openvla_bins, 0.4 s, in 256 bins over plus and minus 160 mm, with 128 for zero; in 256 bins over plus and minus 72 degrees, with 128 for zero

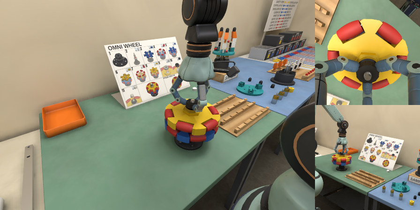R 105 2 457, 2 86 51, -78 33 -53, 31, tips 0 -24 132, 21 11 132, -20 11 132. Base. Camera 376, -2 -86 -51

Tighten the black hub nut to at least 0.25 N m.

128 128 128 130 203 172 29 128 128 128 128 128 128 128 128 128 128 128 128
